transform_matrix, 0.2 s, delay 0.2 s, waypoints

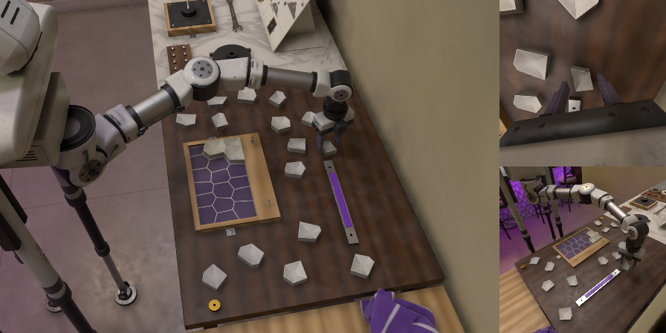R 890 203 38, -1 1 -100, 92 38 0, 52. Base. Camera 574 -752 1154, 5 62 -78, 100 -8 0
matrix: -0.383 0.924 -0.005 0.890 0.924 0.383 0.008 0.203 0.009 -0.002 -1.000 0.038; gripper: 0.052
base: 0.000 0.000 0.000

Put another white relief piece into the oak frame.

matrix: -0.378 0.926 0.001 0.889 0.926 0.378 0.005 0.203 0.004 0.003 -1.000 0.025; gripper: 0.049
